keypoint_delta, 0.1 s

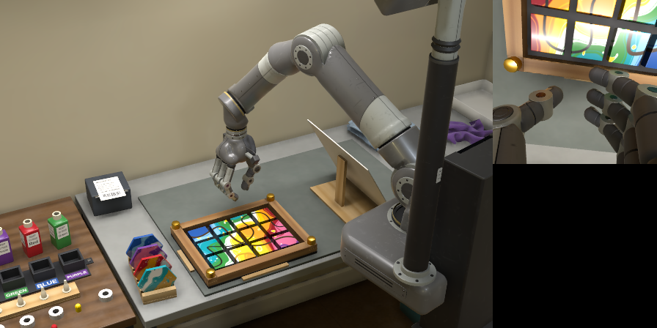R -36 1247 1899, 0 100 0, -84 0 -54, 30, tips 0 -28 176, 30 26 178, 0 26 178, -30 25 178. Base. Camera 1363, 0 52 85, 100 1 0

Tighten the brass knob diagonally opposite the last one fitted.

R551502525497500496504500503t500499500i500500500m500500500r500500500 B500500500
